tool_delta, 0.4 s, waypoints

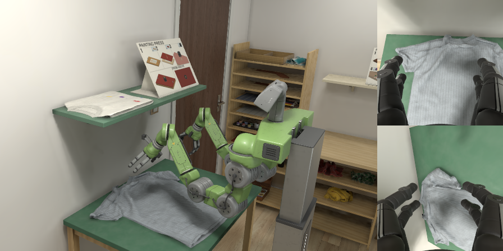R 25 840 2021, -39 89 22, 77 45 -45, 80, tips 18 -48 147, 18 48 147, -18 48 146, -18 -48 146. L -195 802 1694, -52 80 30, 50 0 87, 126, tips 18 74 147, 18 -74 146, -18 -74 146, -18 74 147. Base. Camera 1854, 2 33 94, 100 -5 0

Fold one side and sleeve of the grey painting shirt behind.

R505509489498500500501t500500500i500501500m500500500r500500500 L496498487501498500500t500501500i500500500m500500500r500500499 B500500500
